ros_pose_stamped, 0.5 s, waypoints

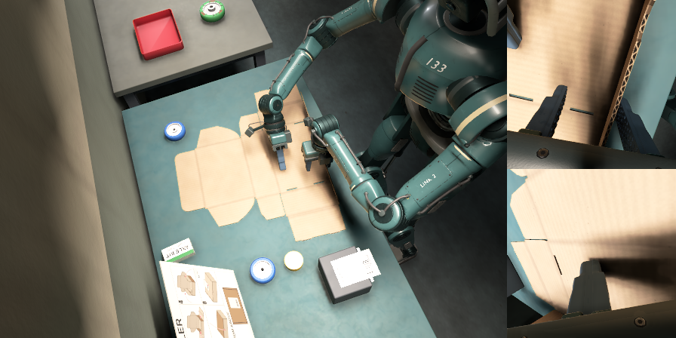R 462 -70 15, 7 65 -76, -6 -76 -65, 0. L 358 -17 46, 7 -1 -100, -99 9 -7, 55. Base. Camera 636 627 1290, -6 -49 -87, -95 28 -10
right_pose: {position: {x: 0.4621, y: -0.0696, z: 0.0154}, orientation: {x: -0.937, y: 0.042, z: -0.020, w: 0.347}}
right_gripper: {position: 0.0000}
left_pose: {position: {x: 0.3579, y: -0.0174, z: 0.0462}, orientation: {x: -0.675, y: 0.737, z: -0.026, w: 0.024}}
left_gripper: {position: 0.0555}
base: {forward: 0.0000, left: 0.0000, turn_left: 0.000}

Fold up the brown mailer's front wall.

right_pose: {position: {x: 0.4593, y: -0.0707, z: 0.0014}, orientation: {x: -0.941, y: 0.043, z: -0.013, w: 0.337}}
left_pose: {position: {x: 0.3508, y: -0.0170, z: 0.0077}, orientation: {x: -0.676, y: 0.737, z: 0.004, w: -0.004}}
left_gripper: {position: 0.0553}
base: {forward: 0.0001, left: 0.0000, turn_left: 0.000}
